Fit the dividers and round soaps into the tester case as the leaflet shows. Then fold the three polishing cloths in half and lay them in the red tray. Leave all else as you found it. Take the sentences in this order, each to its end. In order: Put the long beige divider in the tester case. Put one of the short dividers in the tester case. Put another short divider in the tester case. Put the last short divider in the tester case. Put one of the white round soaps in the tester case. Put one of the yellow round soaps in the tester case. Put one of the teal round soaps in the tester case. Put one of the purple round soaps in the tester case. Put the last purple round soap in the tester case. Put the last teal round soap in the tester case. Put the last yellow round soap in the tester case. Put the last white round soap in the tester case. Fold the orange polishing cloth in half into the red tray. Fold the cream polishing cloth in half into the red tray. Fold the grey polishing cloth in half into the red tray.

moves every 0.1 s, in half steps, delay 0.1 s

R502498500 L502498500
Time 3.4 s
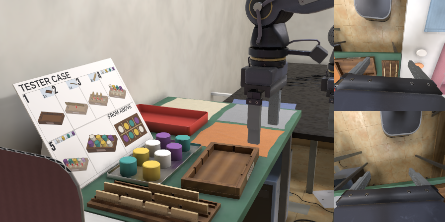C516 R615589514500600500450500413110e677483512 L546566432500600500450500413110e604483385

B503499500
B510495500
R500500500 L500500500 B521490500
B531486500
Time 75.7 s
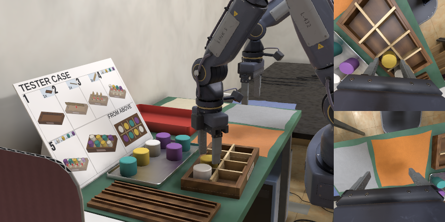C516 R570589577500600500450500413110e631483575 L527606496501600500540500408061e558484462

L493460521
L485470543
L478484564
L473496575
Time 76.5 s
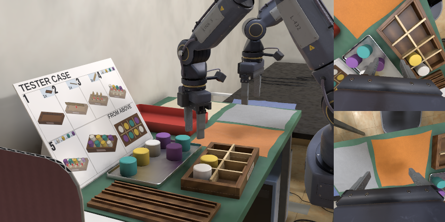C516 R570589578500600500450500413110e631483575 L518598521501600500540500408061e556488473

L475500572
L478500568
L482508552
L486520537
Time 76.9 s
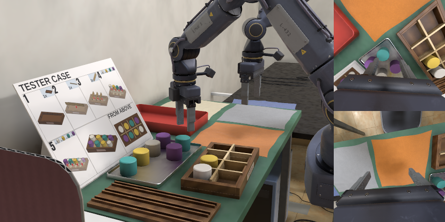C516 R570589578500600500450500413110e632483575 L513598537501600500540500408061e552494484

L492530519
L497536508
L502534500
L502530498
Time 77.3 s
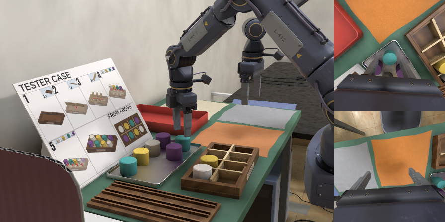C516 R570589578500600500450500413110e632483575 L511606541501600500540500408061e550500490

L502524496
L500516498
L500508498
hold
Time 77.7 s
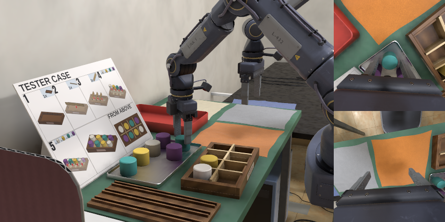C516 R570589578500600500450500413110e632483575 L511610541501600500540500408061e548502492

hold
hold
hold
hold
L500498498
hold
hold
hold
L502498498500500500478
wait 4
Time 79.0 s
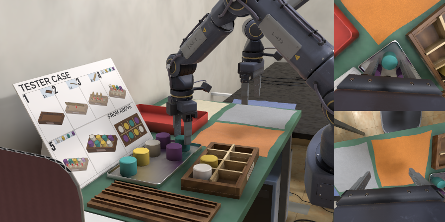C516 R570589578500600500450500413110e632483575 L511611541501600500540500408061e548503492

hold
hold
hold
L500498498500500500493
L500498498500500500504
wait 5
L502490498
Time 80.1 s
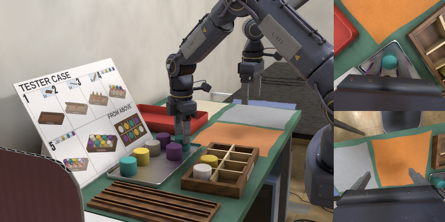C516 R570589578500600500450500413110e632483575 L511610540501600500540500408045e548503492

L502478498
L500464498
L500452498
L504440496
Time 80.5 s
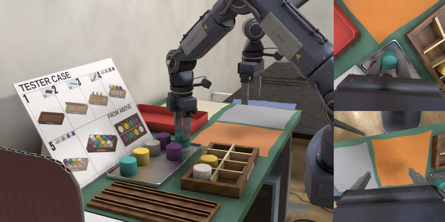C516 R570589578500600500450500413110e632483575 L511606540501600500540500408045e549501490

L509438491
L521454472
L534476452
L543488441e520466452
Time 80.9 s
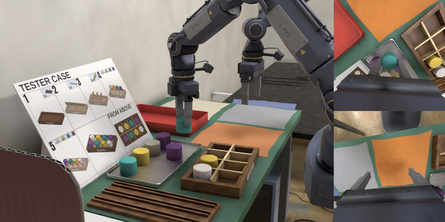C516 R570589578500600500450500413110e632483575 L513595538501600500540500408045e553494485

L545494441e520468454
L543498441e521472458
L541500442e521476460
L541498446e521480462
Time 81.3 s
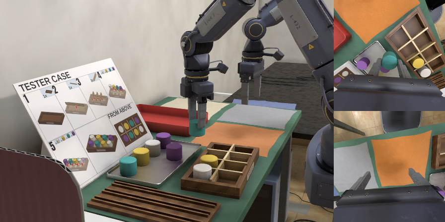C516 R570589578500600500450500413110e631482575 L522593525501600500540500408045e558487475

L538498450e520482464
L531502457e515486472
L526508465e508492481
L519518476e501498494
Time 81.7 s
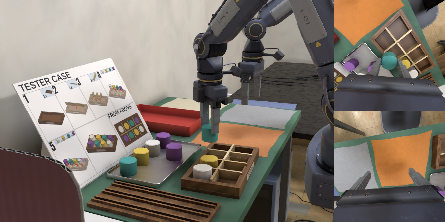C516 R570589577500600500450500413110e632483575 L530594514501600500540500408045e563482467

L512526485e493504507
L507532493e488510517
L504534496e485512520
L502532498e484512520
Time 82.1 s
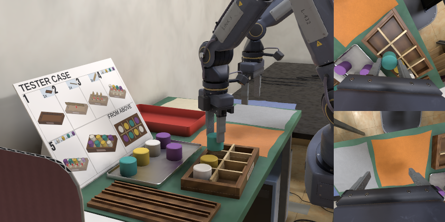C516 R570589578500600500450500413110e631483576 L533600511501600500540500408045e562483467

L500528498e486512518
L502524498e488512517
L502520498e488510515
L502514500e491508511
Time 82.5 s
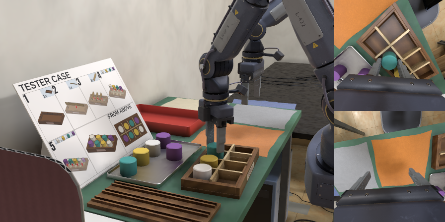C516 R570590578500600500450500413110e631483575 L533606511501600500540500408045e559485471

L502512500e493508509
Le498504504
L500500498
hold
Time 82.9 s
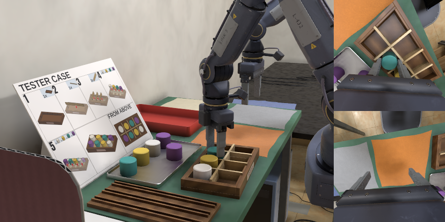C516 R570589578500600500450500413110e631483575 L533609511501600500540500408045e558486473

hold
L500500498500500502516
hold
hold
hold
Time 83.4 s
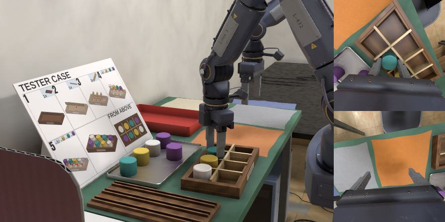C516 R570589578500600500450500413110e631483575 L533609511500600500540500408050e558486473

hold
hold
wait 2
L502488500
L502476500
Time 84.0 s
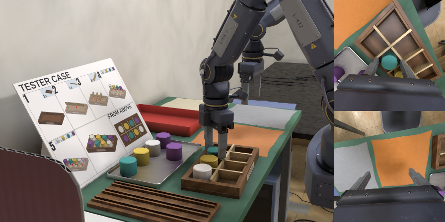C516 R570589578500600500450500413110e631483575 L533609511500600500540500408061e558486473

L500462500
L496454502
L477460509
L453472519
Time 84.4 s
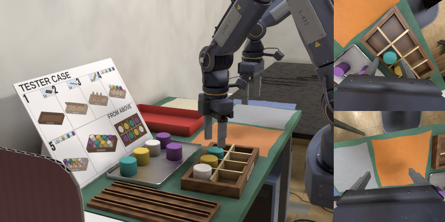C516 R570589577500600500450500413110e631483575 L532601511500600500540500408061e561484469

L434486526
L424496531
L426500531
L430500530500500500500
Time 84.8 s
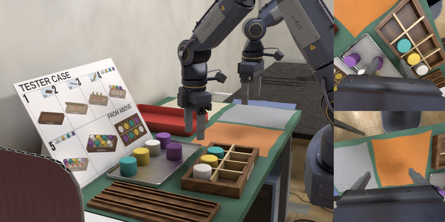C516 R570589578500600500450500413110e631483575 L517598518500600500540500408061e556487472

L443506525
L456516517
L475528509
L489538505
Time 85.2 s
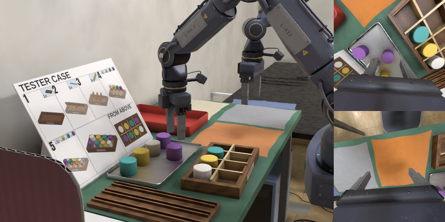C516 R570589578500600500450500413110e632483575 L505601523501600500540499408061e549494478

L498538502
L502532498
L502524498
L502518498
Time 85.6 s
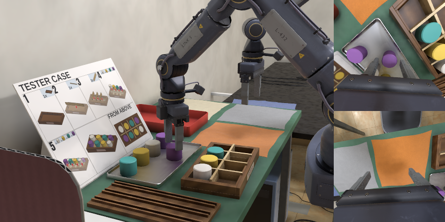C516 R570589578500600500450500413110e632483575 L504609523501600500540500408061e546498481

hold
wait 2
L502498500500500500478
hold
hold
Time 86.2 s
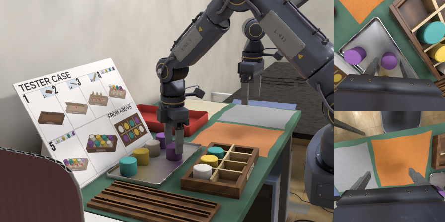C516 R570589578500600500450500413110e632483575 L504610523501600500540500408061e545499482

hold
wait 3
L500500498500500500493
L500500498500500500504
hold
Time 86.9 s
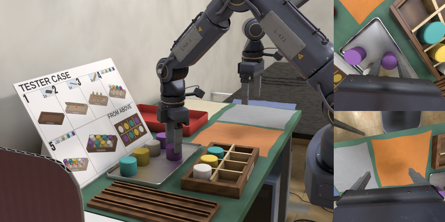C516 R570589578500600500450500413110e632483575 L504610523501600500540500408045e545499482

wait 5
L502488498
L502476498
L502460500
L502448500
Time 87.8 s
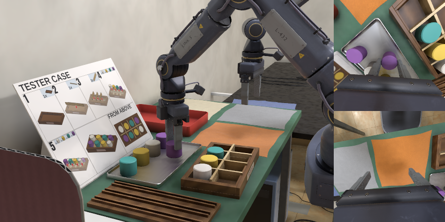C516 R570589578500600500450500413110e632483575 L504607523501600500540499408045e546498481

L508438499
L518438500
L542456501
L564482502
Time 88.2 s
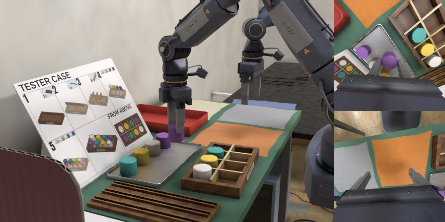C516 R570589577500600500450500413110e632483575 L507595523500600500540500408045e551492477

L576492505e530476487
L576496505
L572498504
L568500504
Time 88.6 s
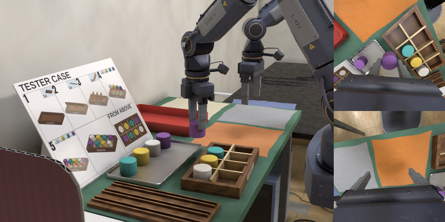C516 R570589578500600500450500413110e631483575 L523594524500600500540500408045e558487474

L562500501
L554504500
L540514501
L528522501
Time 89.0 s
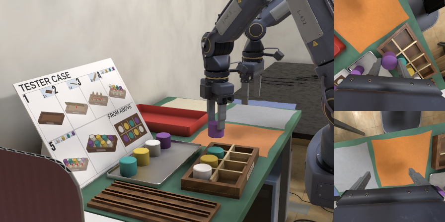C516 R570589578500600500450500413110e631483575 L536595525500600500540500408045e564484474

L514530500
L506536499
L502536498
L502532498
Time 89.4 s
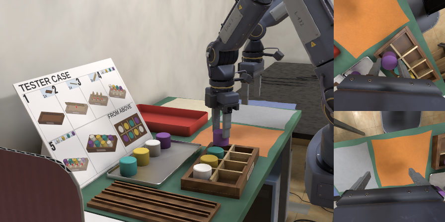C516 R570589578500600500450500413110e631483575 L538602525501600500540499408045e563485478

L502526498
L500522498
L500518498
L502512498
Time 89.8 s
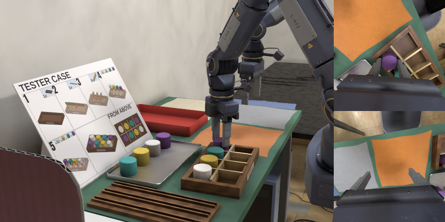C516 R570589578500600500450500413110e631483575 L538608525501600500540499408045e561488481

hold
L500500500
hold
hold
